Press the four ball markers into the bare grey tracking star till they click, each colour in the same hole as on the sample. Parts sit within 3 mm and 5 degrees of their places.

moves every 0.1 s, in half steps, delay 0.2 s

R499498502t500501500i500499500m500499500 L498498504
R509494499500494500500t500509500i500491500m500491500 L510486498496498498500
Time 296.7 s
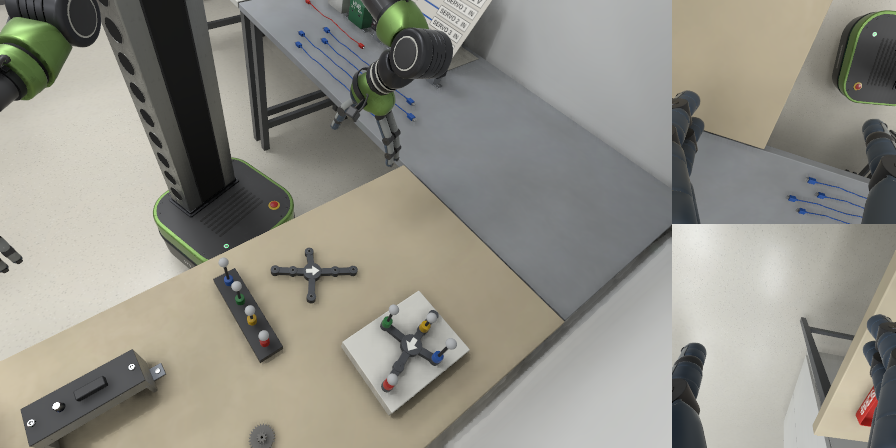C554 R362652342500600500579500439126t500425646i512574647m488574647e392589417 L528637403500600500421500561126t500575645i512426647m488426647e501555464

R525490493499486497500t500512500i500488500m500488500 L529470488493496497500
R544482489498474495500t500511500i500489500m500489500 L555448478490492493500
R562476483497464492500t500510499i500490499m500490499 L577428468484490491500
R573472481497458492500t500511500i500489500m500489500 L594414464483488488500
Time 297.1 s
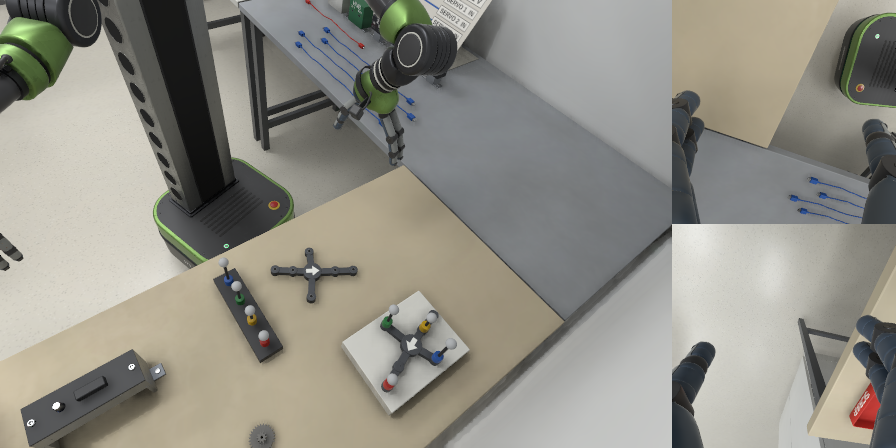C554 R365651341501600500583499444109t500436646i512562647m488562647e392589417 L532634401501600497420503560126t500575645i512426647m488426647e503553464

R578470481497454492500t500511500i500489500m500489500 L598406464481488488500
R579468484499454493500t500512500i500488500m500488500 L601402467481486488500
R580468486499452493500t500511500i500489500m500489500 L601400474480486487500
R580468491499452493500t500511500i500489500m500489500 L601396478480486485500
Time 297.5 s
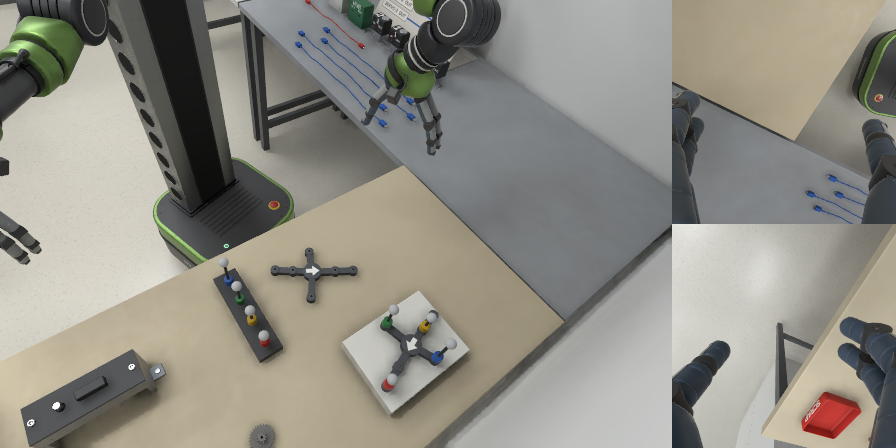C554 R377647338505600499594495466083t500449646i512549647m488549647e395590419 L547620394508599488416513553126t500575645i512426647m488426647e510545462

R579468495498452495500t500511500i500488500m500488500 L599394482480488485500
R577466498498452495500t500512500i500488500m500488500 L592400488484488487500
R576464500498452495500t500512500i500488500m500488500 L579414493485490489500
R577464503498452495500t500505499i500496499m500496499 L555438498491492492500
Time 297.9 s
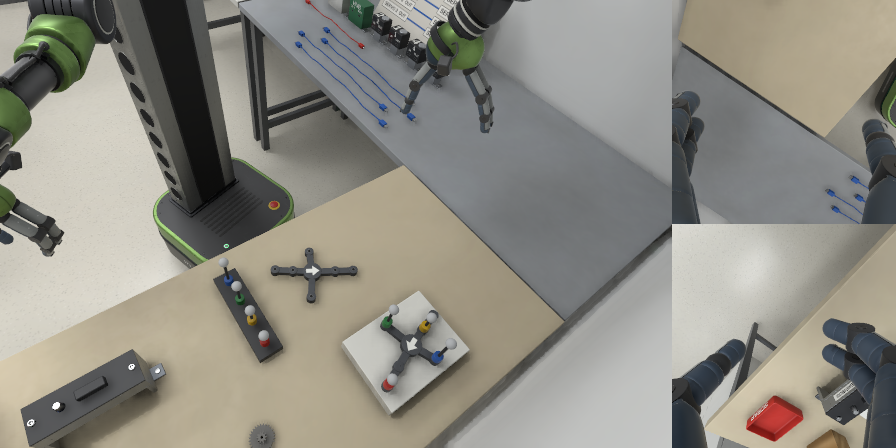C554 R390642336508600501599492492055t500463646i512535647m488535647e398590421 L564603390517596479414525545126t500575645i512426647m488426647e517538463

R576466506499452497500t500516496i500487497m500487497 L530464500493496495500
R574466510498454499500t500505499i500496499m500496499
R571466511498452499500t500515496i500489498m500489498 L503492503
R571464513498452499500t500495502i500503502m500503502
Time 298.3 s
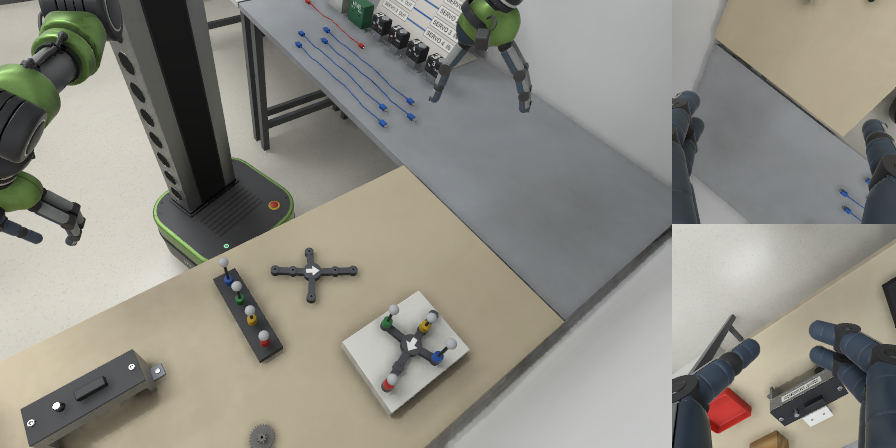C554 R402637337509600503598491519031t500477644i512524645m488524645e400591423 L571596389521595475414530541126t500575645i512426647m488426647e520534463

R570464515498452499500
R568462518497452501500
R567462520497452501500i500502500m500502500
R567462522497452501500t500499500
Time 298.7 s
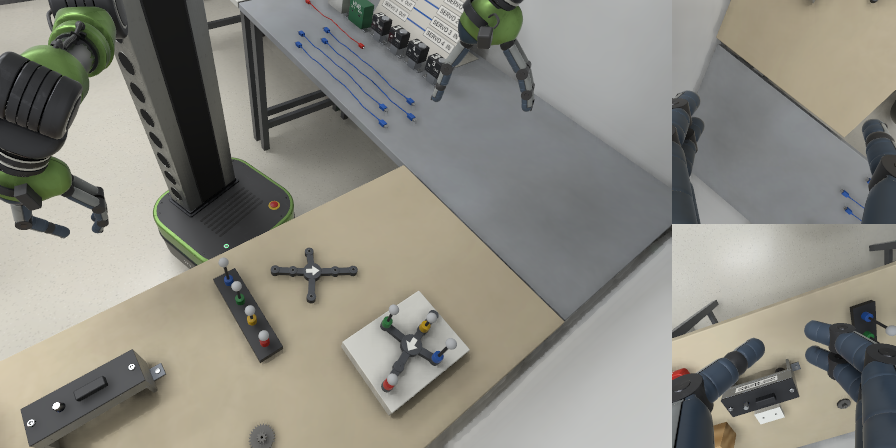C554 R414631338508600504589491544036t500473645i512526647m488526647e401591426 L571596389521595475414530541126t500575645i512426647m488426647e520534463

R564462523497454503500
R563462525497452503500
R561462526497452503500
R559462530496452505500
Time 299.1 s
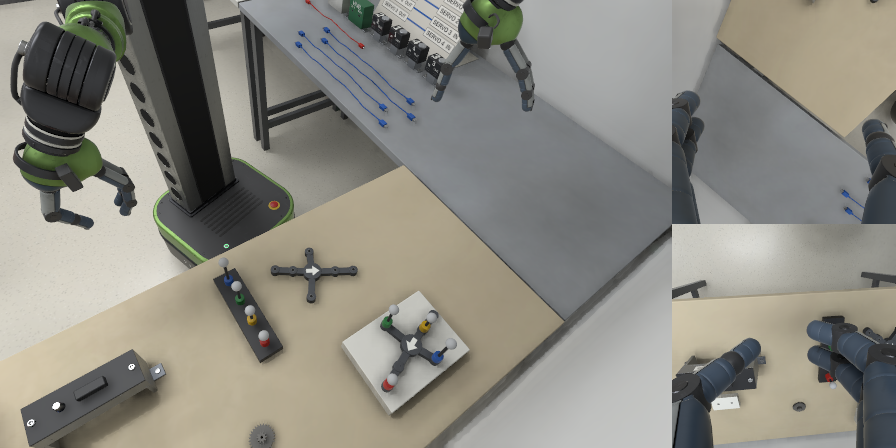C554 R424625342505600504575494566038t500472645i512527647m488527647e403592428 L571596389521595475414530541126t500575645i512426647m488426647e520534463

R558462532494454504500
R553464529494458504500
R545468526494462504500
R531476520497472503500
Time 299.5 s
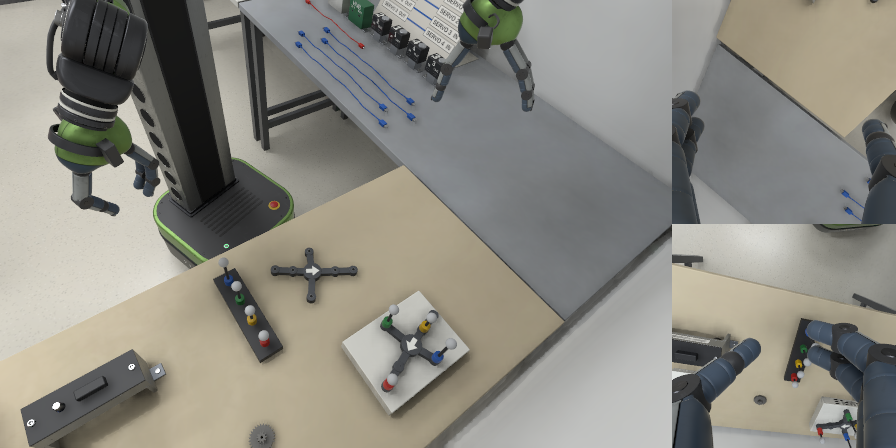C554 R434619346502600502555497583038t500472645i512527647m488527647e403592431 L571596389521595475414530541126t500575645i512426647m488426647e520534463

hold
hold
hold
hold
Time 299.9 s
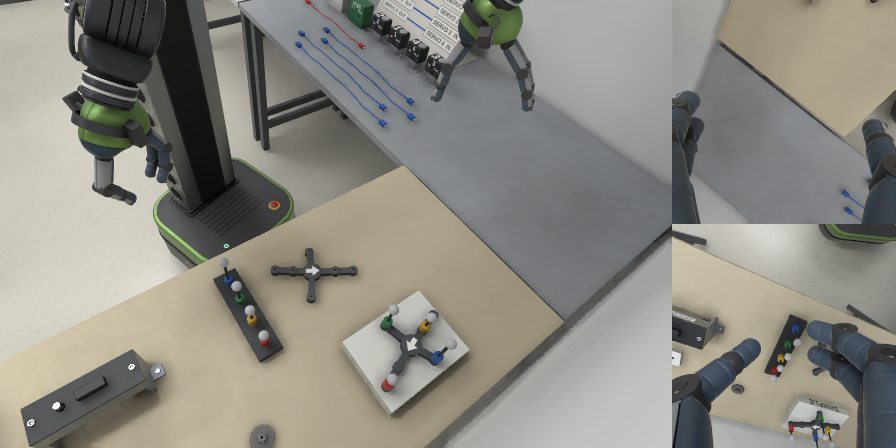C554 R438617348500600501545499589038t500472645i512527647m488527647e403592432 L571596389521595475414530541126t500575645i512426647m488426647e520534463

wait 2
R500498504 L497496507
R499496506 L495496511
hold
L496496509
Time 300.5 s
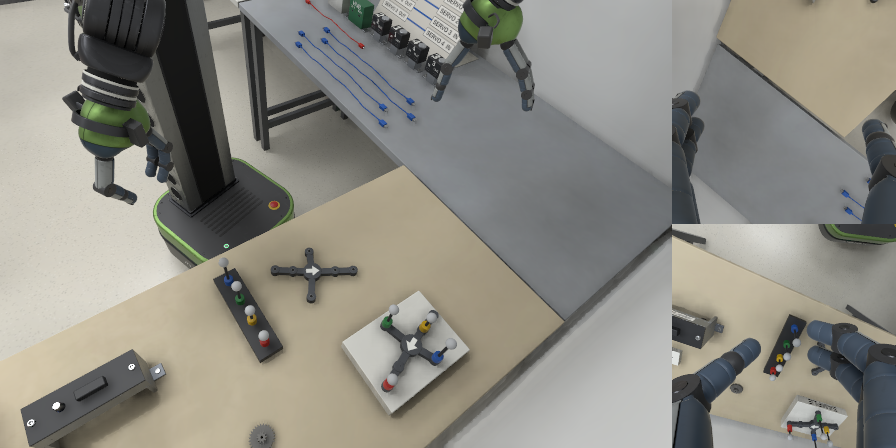C554 R438617348500600501545499590038t500472645i512527647m488527647e403592432 L571596389521595475414530541126t500575645i512426647m488426647e519535463

R498498504
hold
hold
L498498504 B501500500
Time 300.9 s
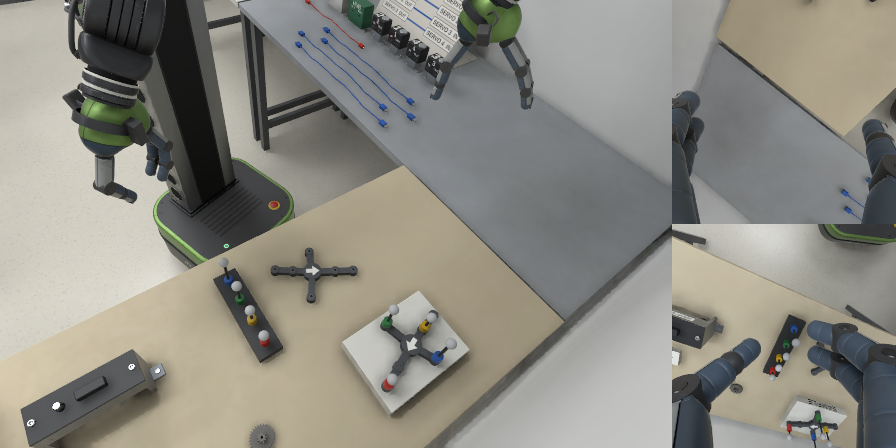C554 R438616348500600501545499590038t500472645i512527647m488527647e403592433 L571595390521595475414530541126t500575645i512426647m488426647e519536464

B507501500
B518501500
B529502500
B537503500
B541503500
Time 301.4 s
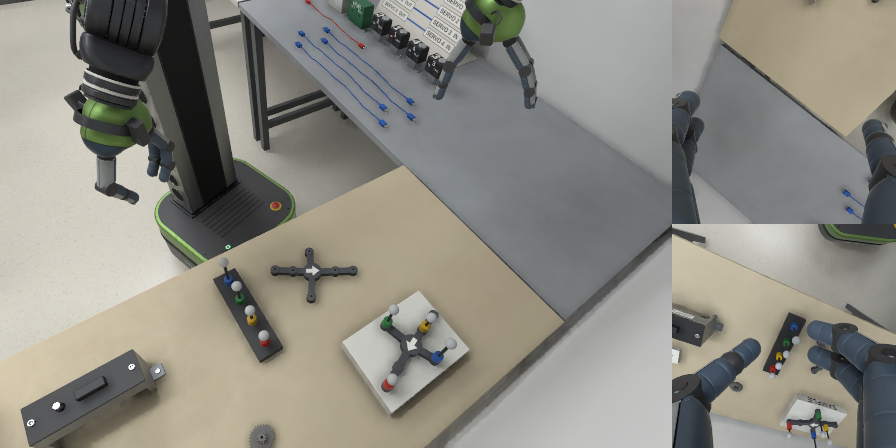C554 R441616346501600500545499590038t500472645i512527647m488527647e409592428 L574594388521594475414531541126t500575645i512426647m488426647e525535459

B541503500
B536502500
B527502500
B516501500
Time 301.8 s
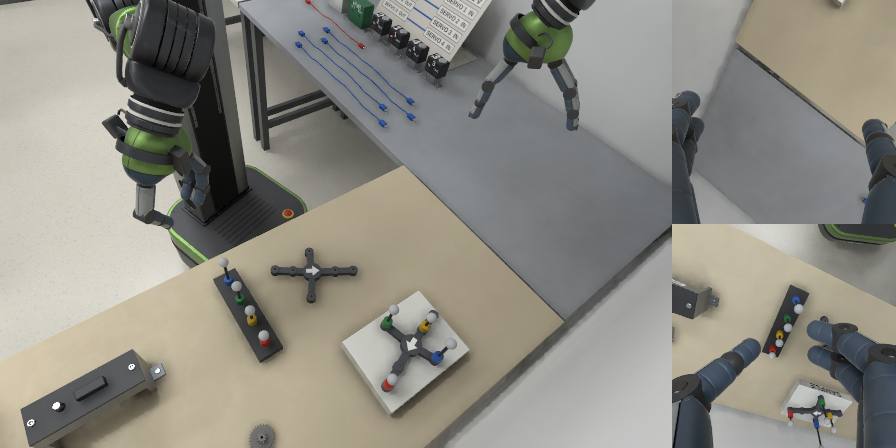C554 R458617335500600501544499590038t500472645i512527647m488527647e423592419 L591596376521595475414529541126t500575645i512426647m488426647e540535450

hold
hold
hold
hold
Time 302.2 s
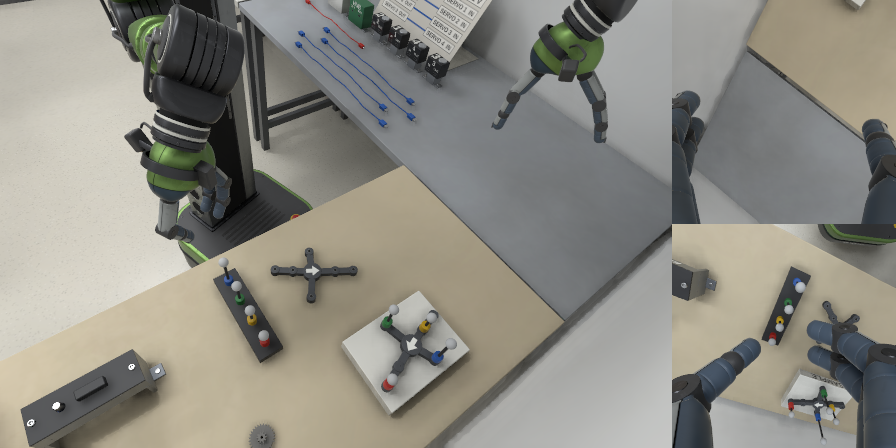C554 R461616333500600501545499590038t500472645i512527647m488527647e426592417 L595595374521595475414530541126t500575645i512426647m488426647e542537448

hold
hold
hold
hold
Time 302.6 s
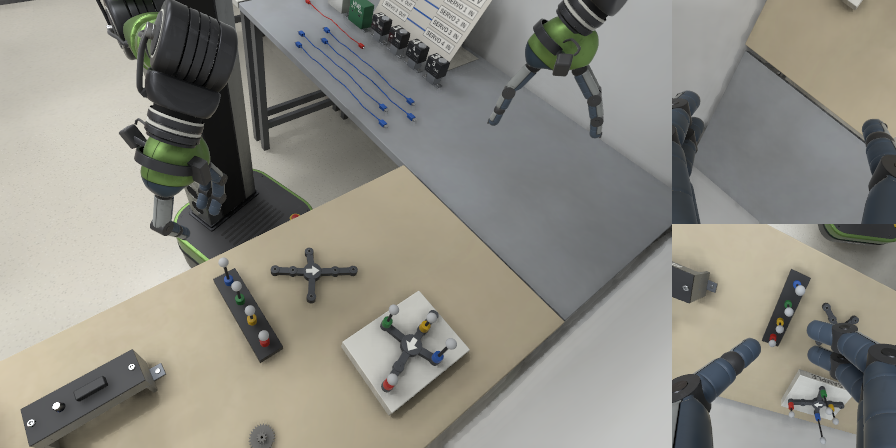C554 R461616333500600501545499590038t500472645i512527647m488527647e427592417 L595595374521595475414530541126t500575645i512426647m488426647e543535448

hold
hold
hold
hold
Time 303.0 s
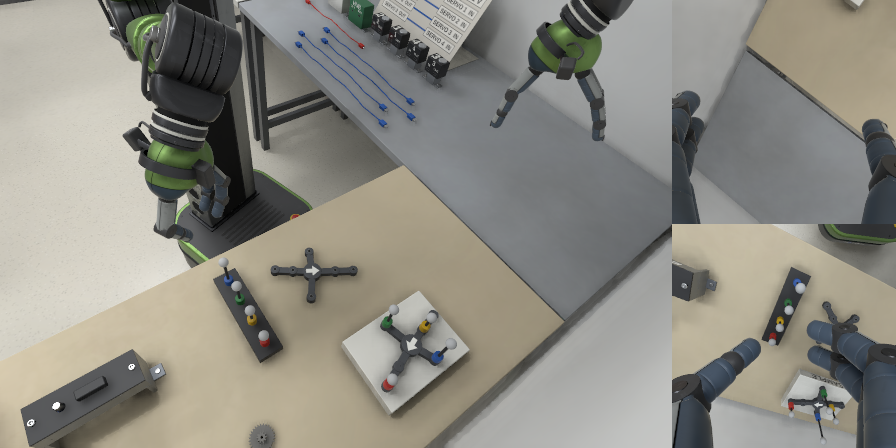C554 R461616333500600501545499590038t500472645i512527647m488527647e427592417 L595595374521595475414530541126t500575645i512426647m488426647e543536448

hold
R499502502 L498502504
R498510504e501512498 L498510506e503506499
R498526504e502528496 L496526505e503522499
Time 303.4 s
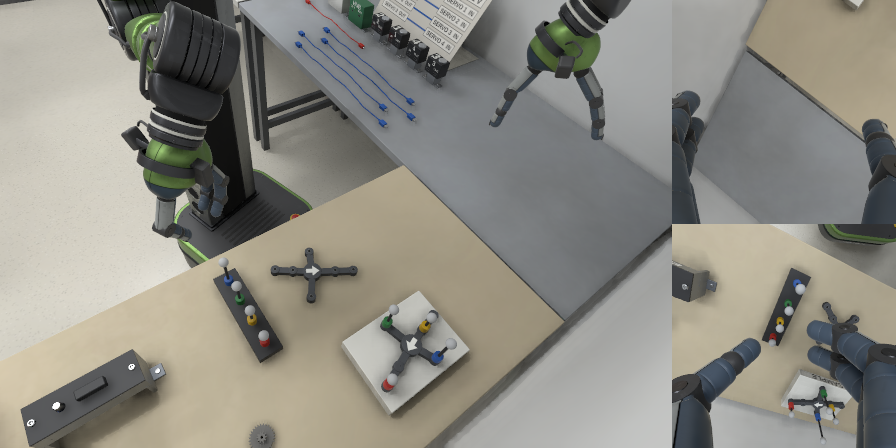C554 R461617332500600501545499590038t500472645i512527647m488527647e427592417 L595595374521595475414530541126t500575645i512426647m488426647e543535448

R498544504e502544496 L496544505e503536499
R499558502e501552498 L498558504e503542497
R499566502e500556500 L498564504e503546497
R499562502e500556500 L498562504e503548497
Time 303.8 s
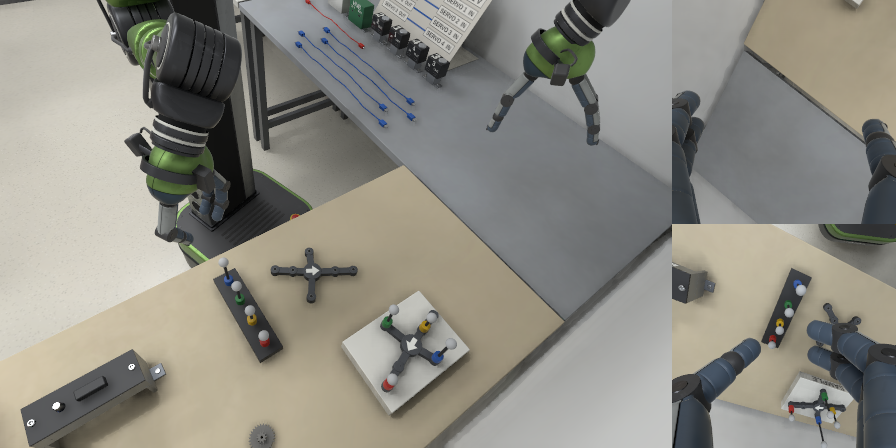C554 R461621333500600501545499590038t500472645i512527647m488527647e427598417 L595600374521595475414530541126t500575645i512426647m488426647e543541448

R498558504e501556498 L498558506e503550499
R498552504e502556496 L498554506e503548499
R498552504e502556496 L498552506e503548499
R499552502e502556496 L498552506e503548497
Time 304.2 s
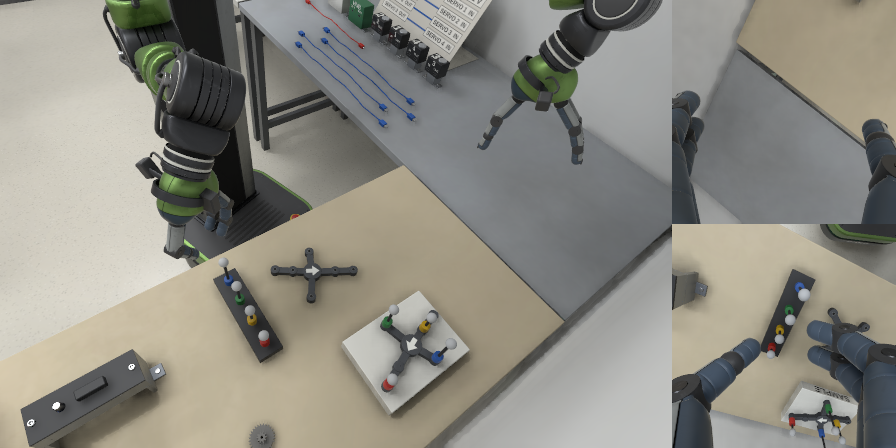C554 R461632333500600501545499590038t500472645i512527647m488527647e426607417 L595611374521595475414530541126t500575645i512426647m488426647e543550448

R501548503e504554495 L498546504e503548499
R501534503e506548492 L498534504e503542499
hold
hold
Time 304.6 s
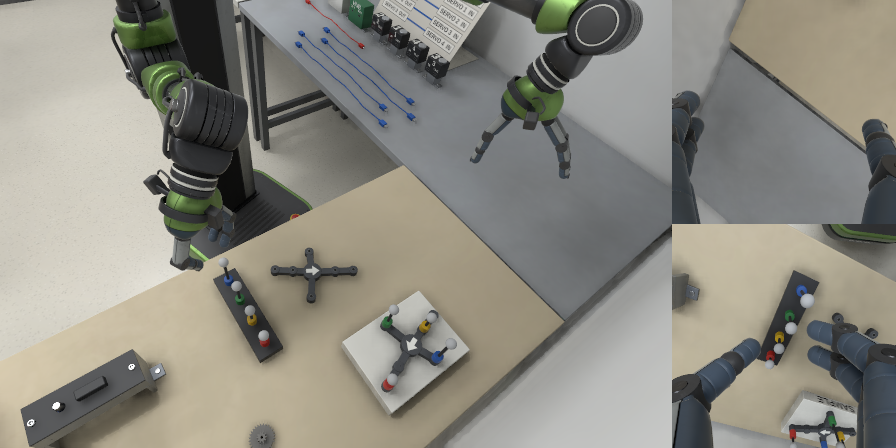C554 R461640333500600501545499590038t500472645i512527647m488527647e426616417 L595619374521595475414530541126t500575645i512426647m488426647e543559448

hold
L498498506
hold
hold
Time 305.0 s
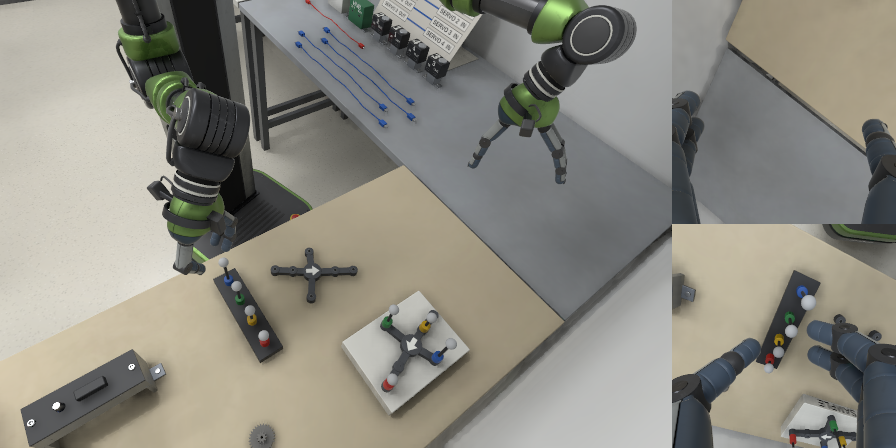C554 R461642333500600501545499590038t500472645i512527647m488527647e427617417 L595621374521595475414530541126t500575645i512426647m488426647e543561448

R511506490500502500500
R526512474
R546520454501504498500
R560526441501506498500
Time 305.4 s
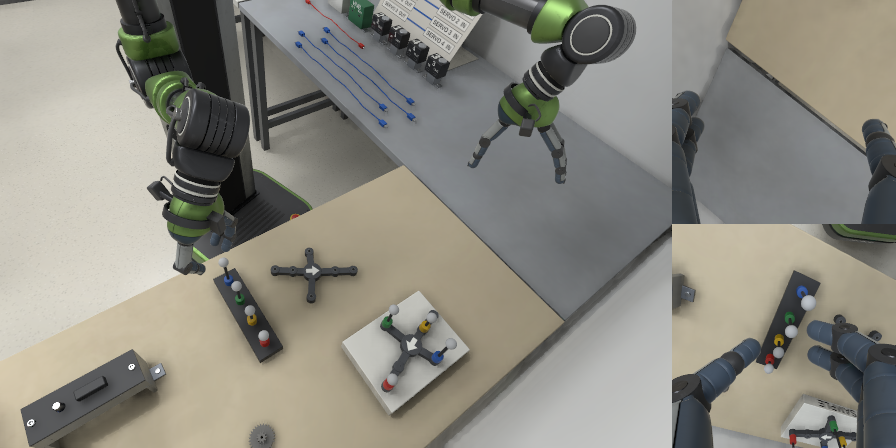C554 R462642332500600501545499589038t500472645i512527647m488527647e428617415 L595621374521595475414530541126t500575645i512426647m488426647e543561448

R569530432501508498500
R572532429501508498500
R572532429501508498500
R568538433501506498500
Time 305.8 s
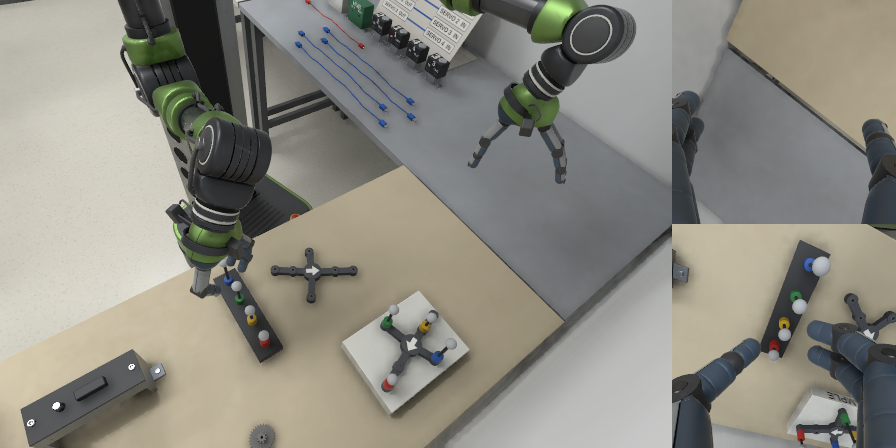C554 R472647322501600502548498588038t500472645i512527647m488527647e435614405 L595621374521595475414530541126t500575645i512426647m488426647e543561448

R553558449501506498500
R536578467501506498500
R517596486
R506602496
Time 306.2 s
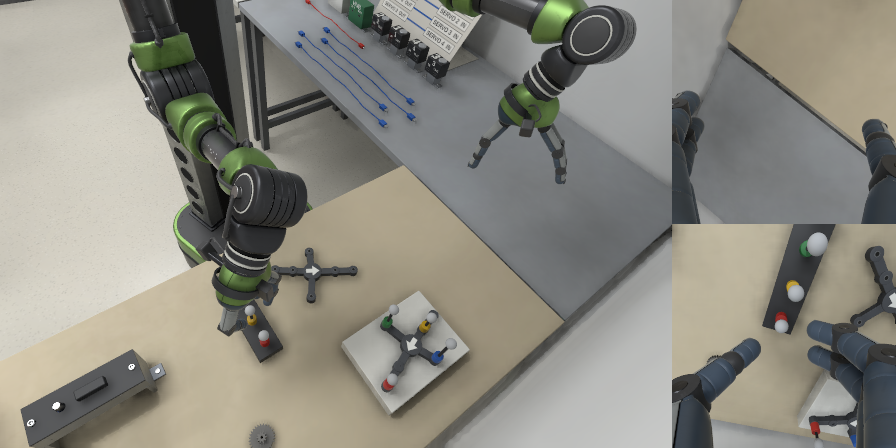C554 R482655312501600503551497586038t500472645i512527647m488527647e442610395 L595621374521595475414530541126t500575645i512426647m488426647e543561448

R502598501
R499588502
R498570504
R498550504
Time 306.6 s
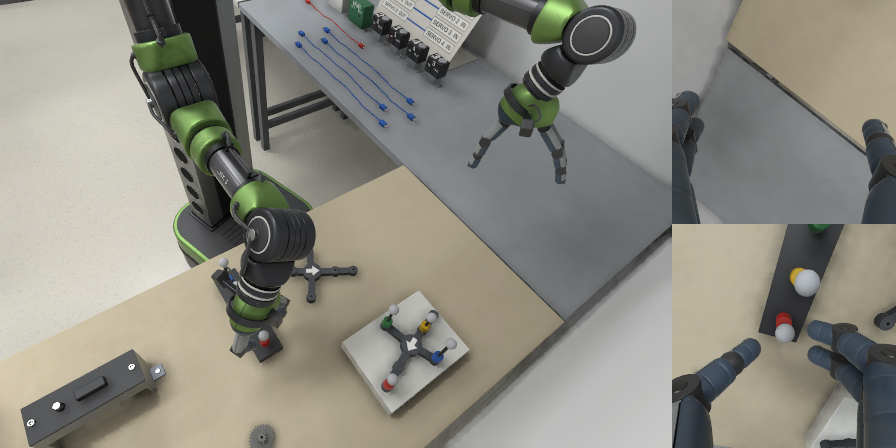C554 R483671310502600504552496585038t500472645i512527647m488527647e443609395 L595621374521595475414530541126t500575645i512426647m488426647e543561448

R498528504
hold
hold
hold
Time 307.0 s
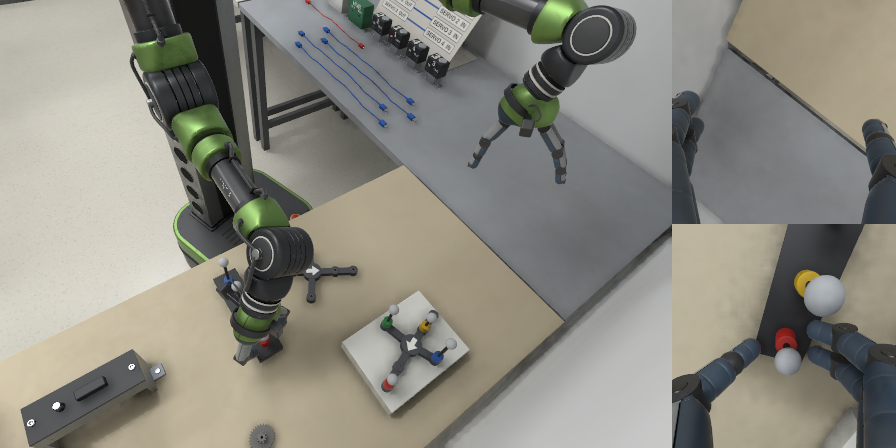C554 R483679310502600503552496585038t500472645i512527647m488527647e443609394 L595621374521595475414530541126t500575645i512426647m488426647e543561448

hold
R501500503t500505500i500495500m500495500
hold
R502500501t500505500i500495500m500495500
R499500502t500505500i500495500m500495500
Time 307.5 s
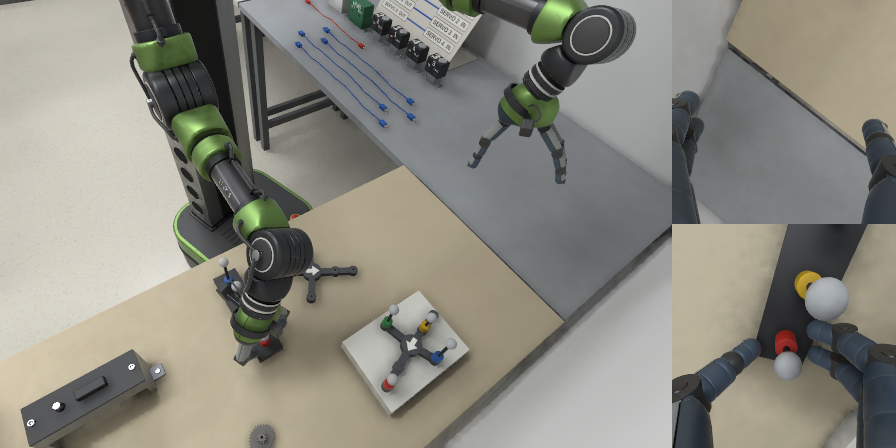C554 R483680310502600503552496585034t500474645i512525647m488525647e443609394 L595621374521595475414530541126t500575645i512426647m488426647e543561448

Rt500505500i500495500m500495500
Rt500505500i500495500m500495500
Rt500505500i500495500m500495500
Rt500505500i500495500m500495500
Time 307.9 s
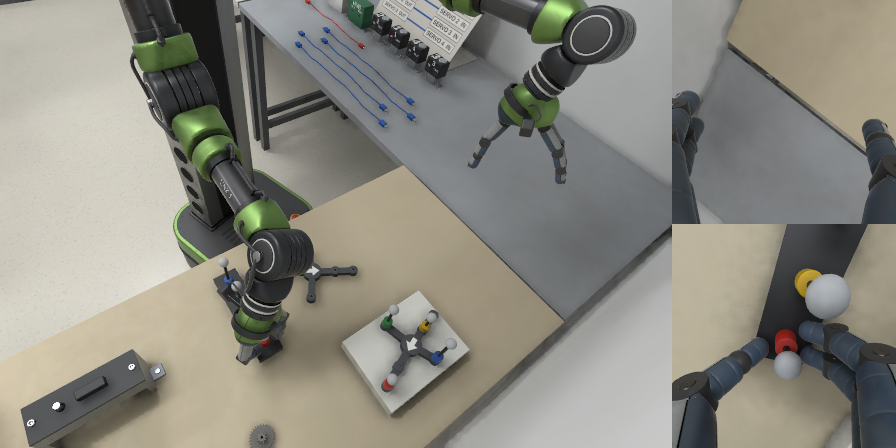C554 R483680310502600503552496585022t500480645i512519647m488519647e443609394 L595621374521595475414530541126t500575645i512426647m488426647e543561448

Rt500505500i500495500m500495500
Rt500505500i500495500m500495500
Rt500501500i500495500m500495500
R499496502t500506497i500495498m500496498
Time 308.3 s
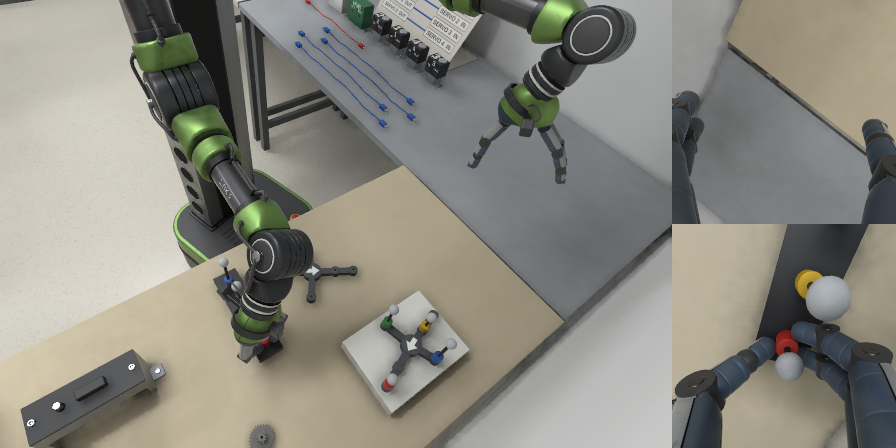C554 R483680310502600503552496585011t500486646i512513647m488513647e443609394 L595621374521595475414530541126t500575645i512426647m488426647e543561448

R499488502t500518491i500487494m500487494
R501476503t500528483i500479489m500479489
R505456509500498500500t500529482i500478488m500477488
R516440518500494500500t500527484
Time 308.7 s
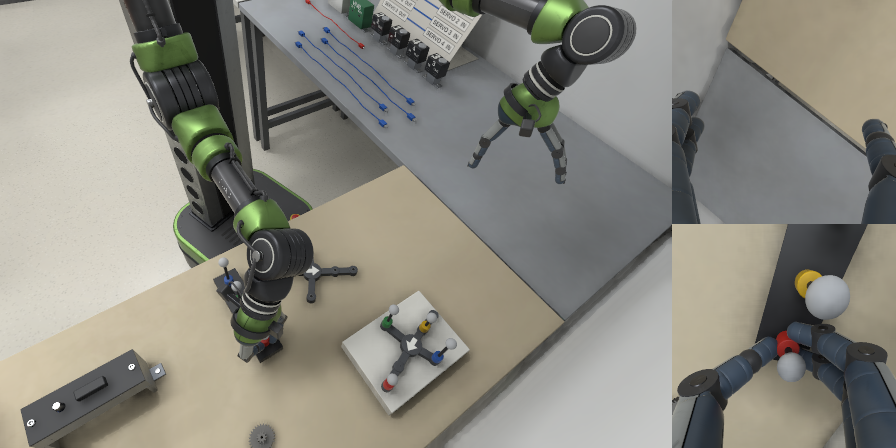C554 R483679310502600503552496585005t500489644i512511646m488512646e443609394 L595621374521595475414530541126t500575645i512426647m488426647e543561448

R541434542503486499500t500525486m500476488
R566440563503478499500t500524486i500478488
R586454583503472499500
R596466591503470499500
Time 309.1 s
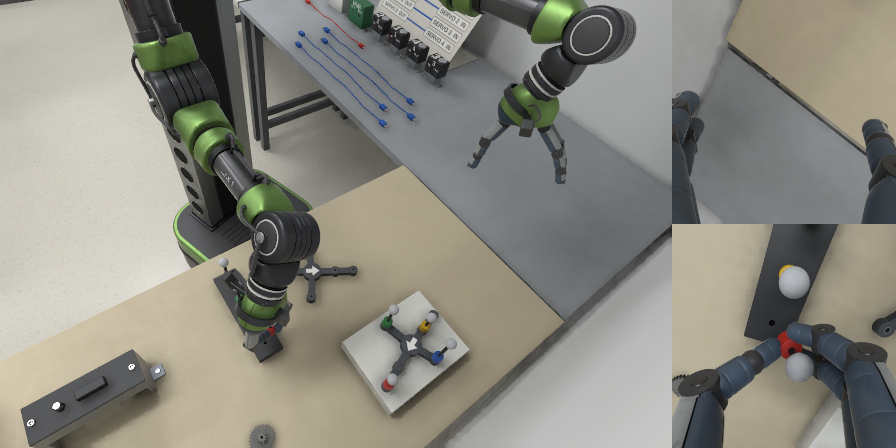C554 R489669315502600504547496588004t500491643i512511646m488512646e443610397 L595621374521595475414530541126t500575645i512426647m488426647e543561448

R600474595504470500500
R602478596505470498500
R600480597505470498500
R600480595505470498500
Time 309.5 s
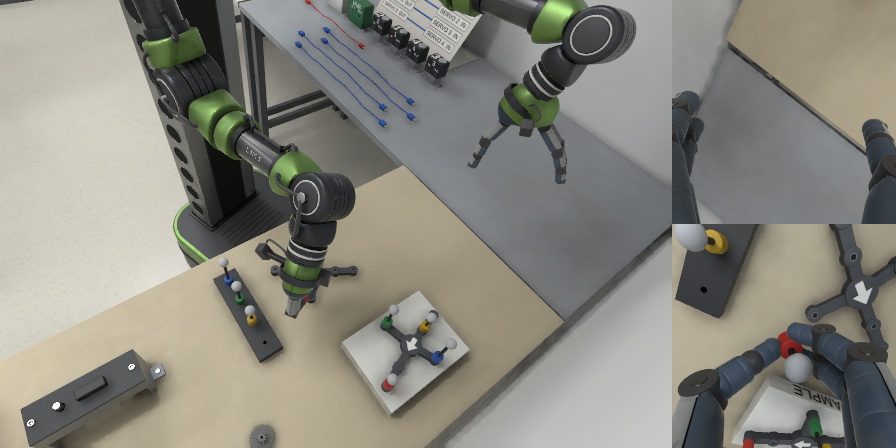C554 R505665330501600506532494595000t500495641i512507644m488507645e446611403 L595621374521595475414530541126t500575645i512426647m488426647e543561448

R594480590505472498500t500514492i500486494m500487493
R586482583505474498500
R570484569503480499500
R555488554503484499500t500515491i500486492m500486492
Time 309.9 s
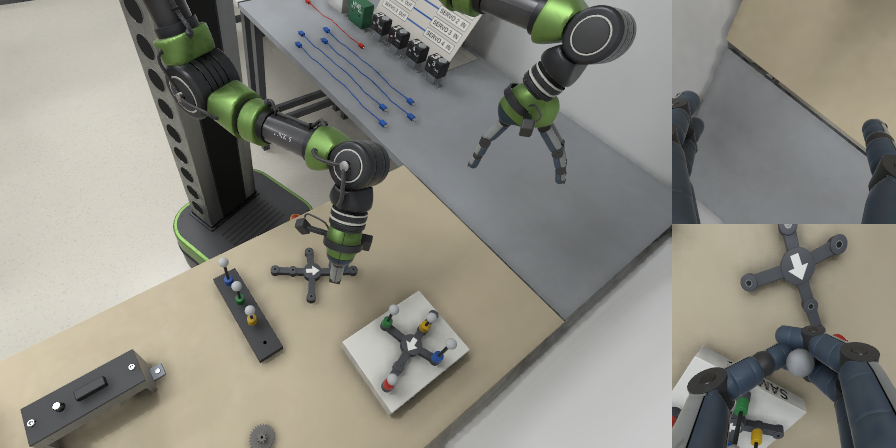C554 R520662344501600508516491598000t500501638i512502642m488502642e451610406 L595621374521595475414530541126t500575645i512426647m488426647e543561448

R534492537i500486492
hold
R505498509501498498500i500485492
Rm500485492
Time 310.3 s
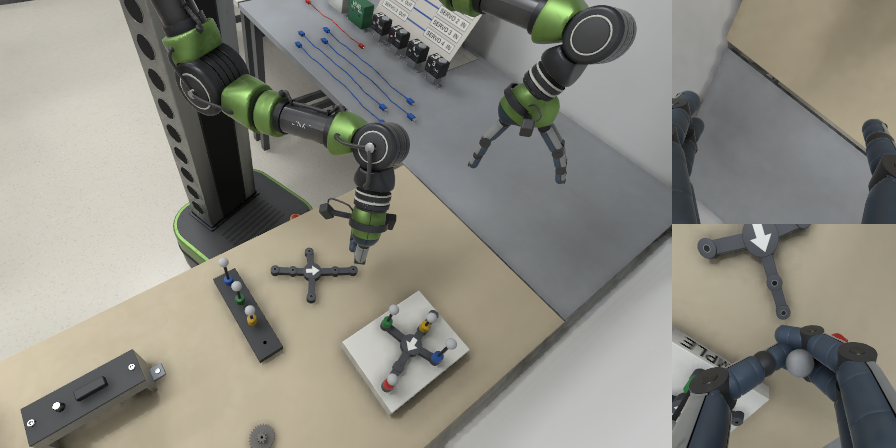C554 R527661351500600509509491599000t500501638i512502643m488502642e454610407 L595621374521595475414530541126t500575645i512426647m488426647e543561448

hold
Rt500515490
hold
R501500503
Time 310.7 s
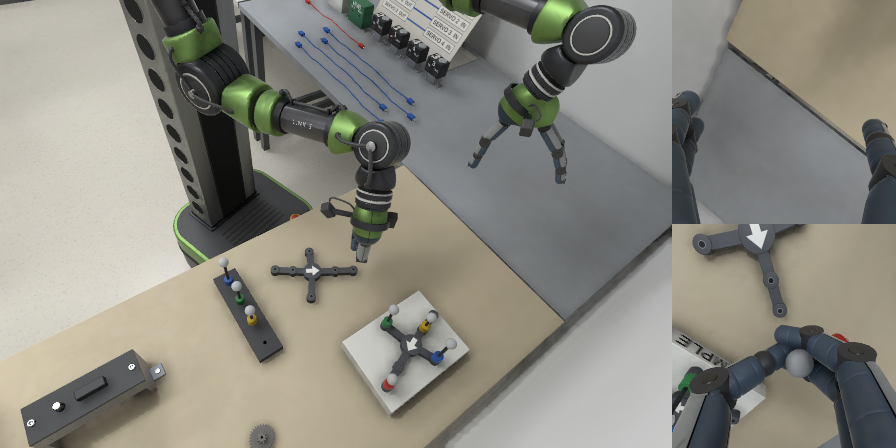C554 R528661351501600510509490599000t500501638i512501643m488502643e454610407 L595621374521595475414530541126t500575645i512426647m488426647e543561448

R505512509506500501500
R513526516513500499500
R522544525522500499500
R527556529528500497500
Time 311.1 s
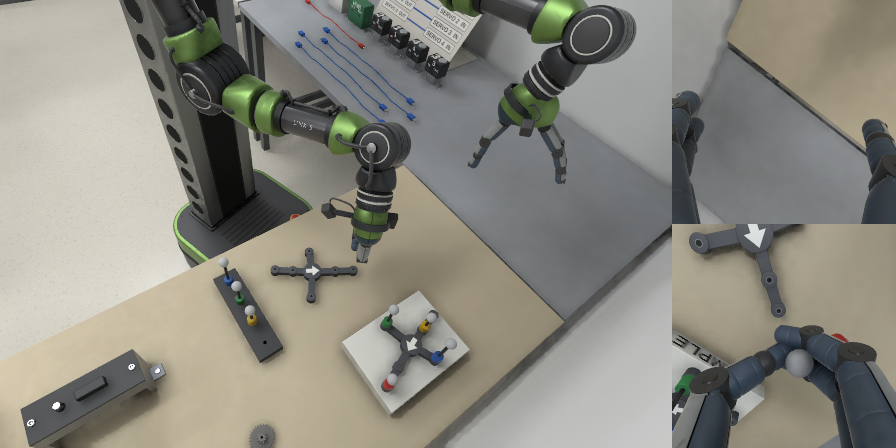C554 R529662352501599513509487599000t500501638i512501643m488502643e455609407 L595621374521595475414530541126t500575645i512426647m488426647e543561448

R526554531526500496500
R520542524521500496500t500515491
R512526518t500509496i500491496m500491496
R505510509507500499500t500496503i500502501m500502501
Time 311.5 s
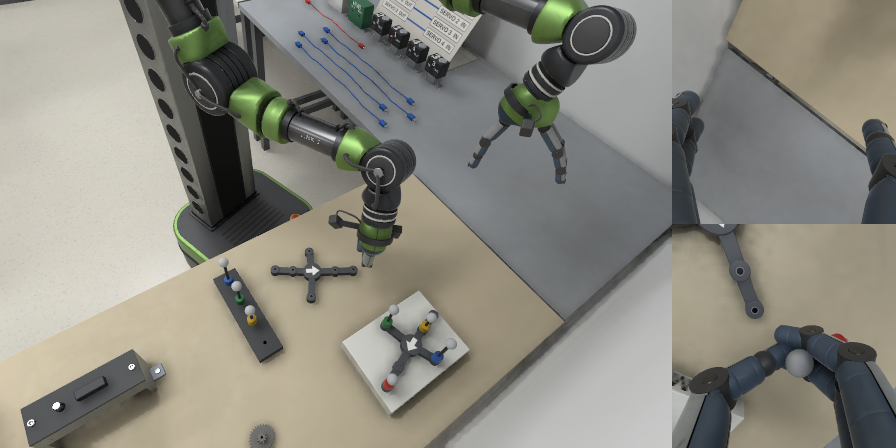C554 R533671357502596526509474596000t500501638i512501643m488502643e459607404 L595621374521595475414530541126t500575645i512426647m488426647e543561448

Rt500487506i500509503m500509503
Rt500487506i500510503m500510503
Ri500510503m500510503
Ri500508502m500507502
